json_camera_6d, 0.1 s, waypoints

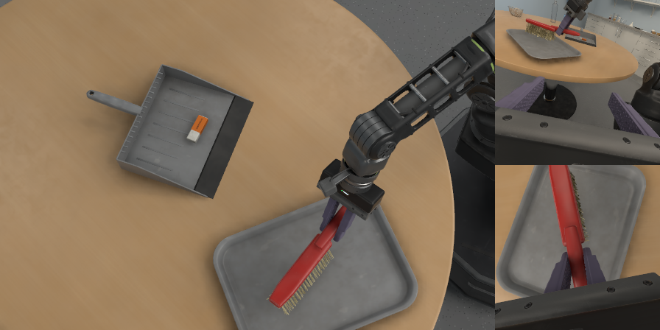R 164 123 1577, -19 67 72, -78 -55 30, 22. L 611 179 1505, -85 -24 46, 40 -87 30, 110. Camera 2346, -8 -39 -92
{"right": {"position": [0.164, 0.123, 1.577], "rotation": [-0.599, 0.499, -0.626, -0.777, -0.552, 0.303], "gripper": 0.022}, "left": {"position": [0.611, 0.179, 1.505], "rotation": [-0.331, -0.440, -0.835, 0.401, -0.867, 0.297], "gripper": 0.110}}

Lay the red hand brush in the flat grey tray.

{"right": {"position": [0.166, 0.129, 1.589], "rotation": [-0.596, 0.498, -0.630, -0.779, -0.550, 0.301], "gripper": 0.000}, "left": {"position": [0.611, 0.178, 1.505], "rotation": [-0.331, -0.441, -0.835, 0.401, -0.866, 0.299], "gripper": 0.110}}
